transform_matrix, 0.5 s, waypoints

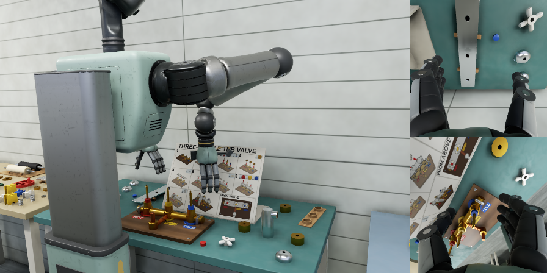R 335 -150 162, 0 -1 -100, -81 -59 0, 81, tips 0 -55 145, 23 45 146, 0 43 147, -23 44 147. L 537 269 135, 1 0 -100, 8 100 0, 126, tips 0 76 145, 23 -73 146, 0 -74 147, -23 -75 147. Base. Camera -732 -697 545, 88 45 -17, 45 -89 -4
right matrix: 0.589 -0.808 0.005 0.335 -0.808 -0.589 -0.006 -0.150 0.008 0.000 -1.000 0.162; gripper: 0.081; thumb: 0.000 -0.055 0.145; index: 0.023 0.045 0.146; middle: 0.000 0.043 0.147; ring: -0.023 0.044 0.147
left matrix: -0.996 0.083 0.011 0.537 0.083 0.997 0.000 0.269 -0.010 0.001 -1.000 0.135; gripper: 0.126; thumb: 0.000 0.076 0.145; index: 0.023 -0.073 0.146; middle: 0.000 -0.074 0.147; ring: -0.023 -0.075 0.147
base: 0.000 0.000 0.000

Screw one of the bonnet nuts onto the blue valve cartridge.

right matrix: 0.988 -0.156 0.007 0.349 -0.156 -0.987 -0.021 -0.261 0.010 0.020 -1.000 0.138; gripper: 0.060; thumb: 0.000 -0.042 0.145; index: 0.023 0.036 0.147; middle: 0.000 0.037 0.147; ring: -0.023 0.037 0.147
left matrix: -0.996 0.083 0.010 0.537 0.083 0.997 0.002 0.269 -0.010 0.002 -1.000 0.135; thumb: 0.000 0.075 0.145; index: 0.023 -0.074 0.146; ring: -0.023 -0.074 0.147
